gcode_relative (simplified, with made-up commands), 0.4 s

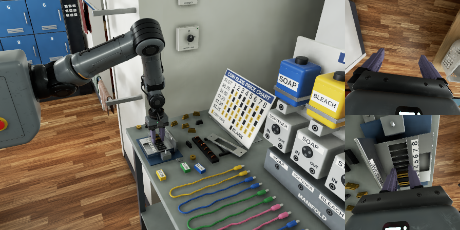R 74 -599 46, -1 0 -100, -4 100 0, 31. L 579 58 34, 0 0 -100, 0 100 0, 94. Base. Camera -916 -289 786, 80 -31 -51, -37 -93 -1

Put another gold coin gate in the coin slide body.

T1 G91 G1 X0.0 Y0.2 Z-0.9 A0.0 B0.0 C0.0 S46.4
